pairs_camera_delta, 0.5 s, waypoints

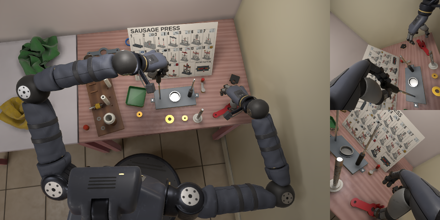R 278 -40 1025, 0 27 96, -34 -91 26, 64, tips 15 7 124, 24 86 125, 7 86 125, -10 40 66, -22 39 60. L -24 -134 872, 1 27 96, -80 58 -15, 11, tips 15 -32 124, 24 -56 126, 6 -59 125, -10 -43 56, -22 -42 51. Base. Camera 1869, 0 -27 -96

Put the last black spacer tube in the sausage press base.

R: position x=+0 y=+0 z=+0 thumb thumb_x=+0 thumb_y=-1 thumb_z=+0 index index_x=+0 index_y=+0 index_z=+0 middle middle_x=+0 middle_y=+1 middle_z=+0 ring ring_x=+0 ring_y=+0 ring_z=+0 little little_x=+0 little_y=+0 little_z=+0 | L: position x=-1 y=+23 z=+83 rotation rx=-8.8 ry=+7.3 rz=-2.0 grip=-11 thumb thumb_x=+3 thumb_y=-14 thumb_z=-4 index index_x=-2 index_y=+8 index_z=-3 middle middle_x=+0 middle_y=+5 middle_z=-2 ring ring_x=+0 ring_y=+0 ring_z=+0 little little_x=+0 little_y=+0 little_z=+0 | base forward=+0 left=+0 turn_left=+0.0
